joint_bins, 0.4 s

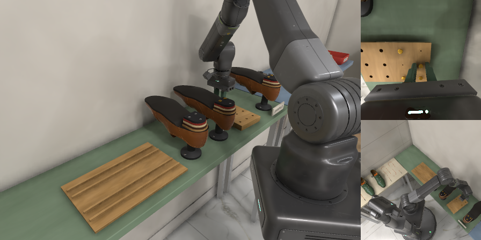R joints 63 58 78 0 44 -115, 252 -523 39, 0 0 -100, 78 -62 0, 22. Torso joints 508. Camera 305 464 519, 10 -86 -50, -99 -12 0

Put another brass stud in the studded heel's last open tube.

128 128 127 128 129 128 1 128
